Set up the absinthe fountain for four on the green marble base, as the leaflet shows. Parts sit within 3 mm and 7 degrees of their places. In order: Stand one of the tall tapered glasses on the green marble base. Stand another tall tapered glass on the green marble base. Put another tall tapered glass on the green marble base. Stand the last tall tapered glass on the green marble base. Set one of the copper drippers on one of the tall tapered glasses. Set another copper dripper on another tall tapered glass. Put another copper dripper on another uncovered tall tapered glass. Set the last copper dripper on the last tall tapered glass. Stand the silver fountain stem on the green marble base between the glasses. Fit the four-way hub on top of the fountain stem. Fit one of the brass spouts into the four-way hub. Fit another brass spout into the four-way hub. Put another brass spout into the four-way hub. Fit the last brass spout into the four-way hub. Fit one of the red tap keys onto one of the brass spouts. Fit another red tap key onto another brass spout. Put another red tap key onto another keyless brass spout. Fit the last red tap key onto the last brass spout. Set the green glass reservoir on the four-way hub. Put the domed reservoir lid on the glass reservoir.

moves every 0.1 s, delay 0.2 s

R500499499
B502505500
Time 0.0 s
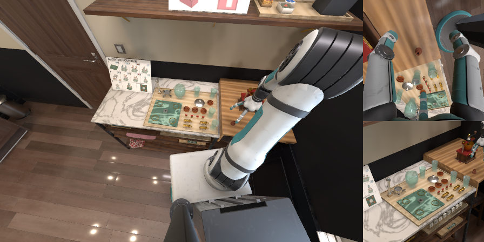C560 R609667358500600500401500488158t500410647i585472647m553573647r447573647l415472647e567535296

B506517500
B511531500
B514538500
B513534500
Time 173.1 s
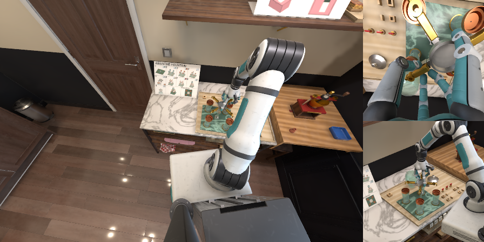C560 R593680395502600500445501584020t500482645i589471645m511515646r490515646l411471645e566551322

R500491499
R501484499t500500501i524492484m500500501r500499501l476493484
R504478497500502500500t500500501m500499500r500499500l477493484
R510477495500503501500t500505498i517494488m497496498r502496498l483495488
R523484491500505501500t500501500i507498493m500499500r500499500l492497493
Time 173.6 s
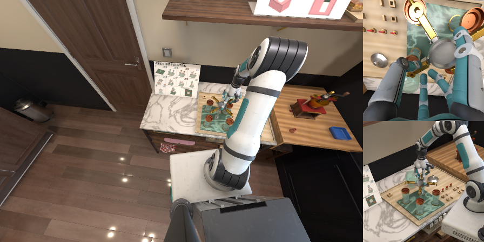C560 R593675395502600500446501584020t500482646i605466636m511515647r490515647l395466636e566548320

R536494487500508500500i503499497
R545504484500511500500
R548509482500512500500
R548513482500513500500
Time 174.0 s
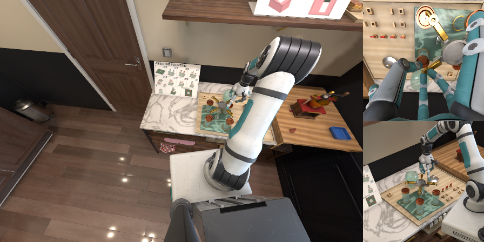C560 R607671390501600500456501590018t500483646i613463629m510513646r490514646l387463629e571548317

R547514483501515500500
R546516482500516500500
R546517482500515499500
R544521483500515499500
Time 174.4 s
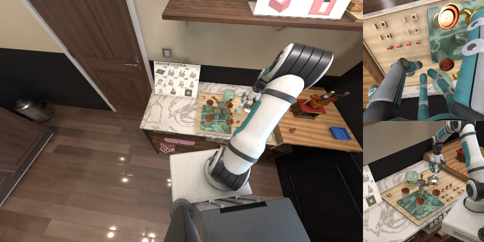C560 R625677383500600500474500596018t500483646i613463629m510514646r490514647l387463629e579551316

R540526485500515500500
R535533487500515500500
R529539489500514500500
R520544492501513499500
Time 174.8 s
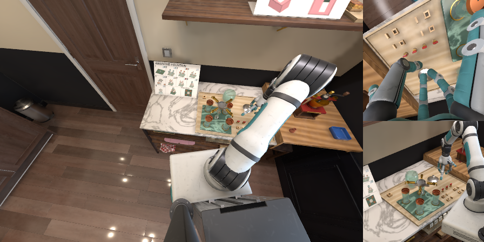C560 R644688377500600500496500600018t500483646i613463629m510514646r490514647l387463629e590559317

R511546494501511499500
R504541497500508499500
R500534498500506500500
R499523499
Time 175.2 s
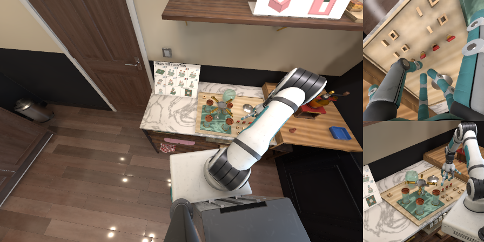C560 R652709374500600500516501599018t500483646i613463629m510514646r490514647l387463629e601576322

R499513499
R499504499
hold
R499499499
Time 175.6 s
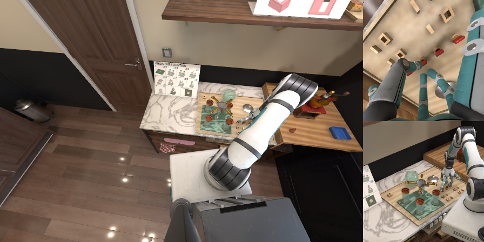C560 R652717374499600500518500598018t500483646i613463629m510514646r490514647l387463629e603580323

hold
R499500499
R499506499500499499500
R499512499500497499500
R499514499
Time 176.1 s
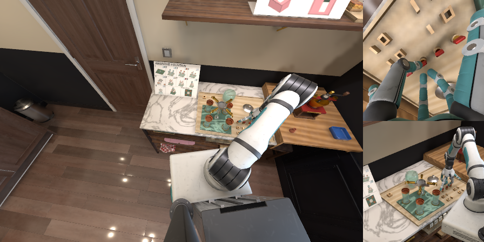C560 R652718374500600500518500598018t500483646i613463629m510514646r490514647l387463629e603581324

R499511499
R499506498
hold
hold
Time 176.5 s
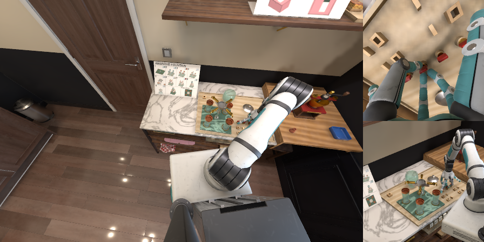C560 R652723374500600500516500599018t500483646i613463629m510514646r490514647l387463629e604585325

Rt500501500m499499500r501499500
Rt500504500m497497500r503496500
hold
Rt500504500m497496500r503496500
Rt500504500m497496500r503496500
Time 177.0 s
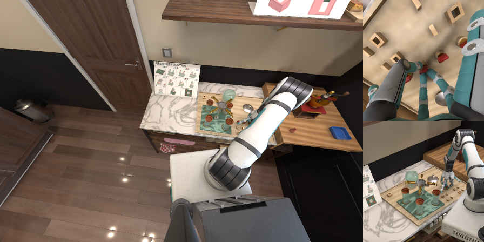C560 R652723374500600500516500599014t500485646i613463629m509512647r491512647l387463629e604585325

Rt500504500m497496500r503496500
Rt500505500m497496499r504495499
Rt500503499m498497498r503497498
Rt500509494i496501504m494493494r506492494l503501502
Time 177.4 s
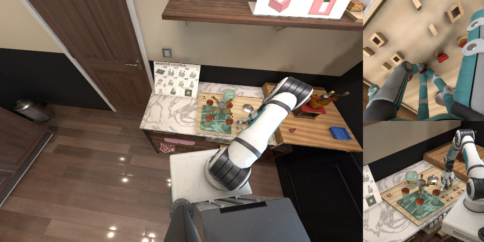C560 R652723374500600500516500599006t500489647i613463629m507509648r493509648l387463629e604585325

Rt500515490i494502505m491488491r509488490l506502505
Rt500517488i494502505m490487490r510487489l506502505
Ri494502505r510487490l506502505
Ri494502505l506502505
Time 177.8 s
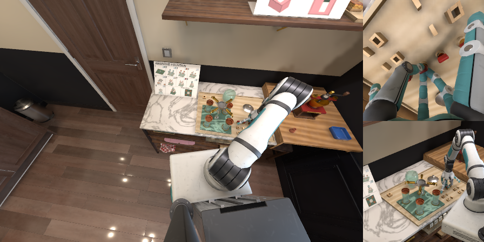C560 R652723374500600500516500599004t500490646i608465633m506508646r494508647l391465633e604585325

Rt500516490i494502505l506502505
Ri494502504l506502504
Ri494502504l506502504
Ri494502504l506502504
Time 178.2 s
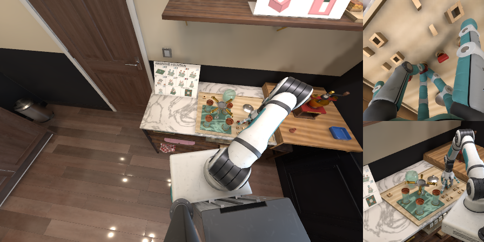C560 R652723374500600500516500599004t500490646i602467638m506508646r494508647l398467638e604585325

Ri493502504l507502504
Rl507502504
hold
Ri497501502l504502502
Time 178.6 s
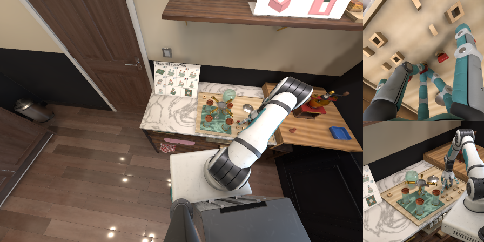C560 R652723374500600500516500599004t500490646i594469643m506508646r494508647l406469643e604585325

hold
hold
R499493499i499500500l502500501
R498486499
R498478499501502500500
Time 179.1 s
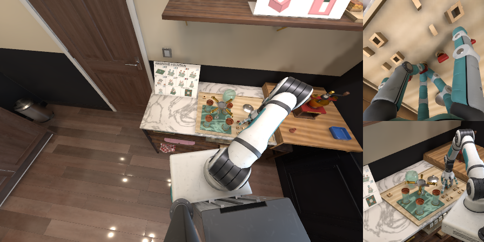C560 R652723374500600500516500599004t500490646i592470645m506508646r494508647l409471645e604584325

R497472499501504501500i499501500m491488491
R493462498500507501500
R487455497500510500500
R479453497500513500500
